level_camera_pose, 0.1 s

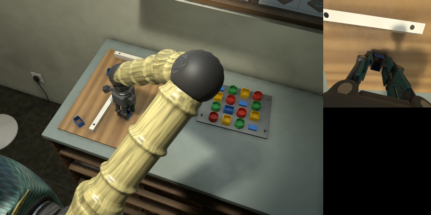R -139 1050 710, -1 100 1, 54 0 84, 38. Base. Camera 1091, 1 82 57, 100 -1 0
R465762428499600501554500584038 B500500500

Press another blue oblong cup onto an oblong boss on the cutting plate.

R465763428
